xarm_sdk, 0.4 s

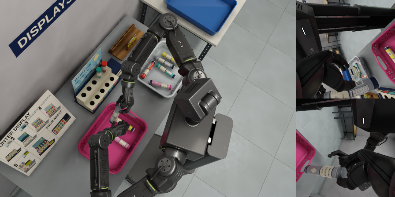R 359 -4 441, 42 60 -68, -81 58 0, 25, tips 13 19 104, 21 57 106, 5 57 106, -8 34 48, -18 34 43. L 339 50 368, 28 -70 -66, 95 28 11, 34, tips 13 -16 105, 20 -63 105, 5 -63 106, -8 -34 51, -18 -34 46. Base. Camera 262 392 1641, -1 -38 -93, -94 -31 14
right.set_servo_cartesian([359.1, -3.6, 441.2, 179.9, 47.0, -125.6])
right.set_gripper_position(259)
right.move_thumb(13.0, 19.5, 104.5)
right.move_index(20.7, 56.7, 105.5)
right.move_middle(5.0, 56.7, 105.5)
right.move_ring(-8.2, 34.1, 47.8)
right.move_little(-18.2, 34.4, 43.5)
left.set_servo_cartesian([339.5, 50.0, 367.7, 170.3, 48.3, 98.9])
left.set_gripper_position(361)
left.move_thumb(13.3, -16.0, 104.7)
left.move_index(20.3, -62.9, 105.4)
left.move_middle(5.2, -62.7, 105.8)
left.move_ring(-7.9, -33.8, 51.2)
left.move_little(-18.5, -33.5, 46.4)
base.move(0.0, 0.0, 0.0)

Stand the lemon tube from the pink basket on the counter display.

right.set_servo_cartesian([429.9, 7.0, 411.1, 185.0, 49.1, -141.3])
right.set_gripper_position(102)
right.move_thumb(15.2, 40.9, 98.4)
right.move_index(18.9, 45.4, 102.5)
right.move_middle(4.7, 45.6, 101.4)
right.move_ring(-8.2, 34.2, 47.6)
right.move_little(-17.9, 34.4, 43.5)
left.set_servo_cartesian([336.6, 36.6, 324.7, 180.4, 37.9, 117.7])
left.set_gripper_position(365)
left.move_thumb(13.1, -15.9, 104.7)
left.move_index(20.3, -63.2, 105.4)
left.move_middle(5.2, -62.8, 105.7)
left.move_ring(-7.9, -33.8, 53.6)
left.move_little(-17.4, -33.2, 49.5)
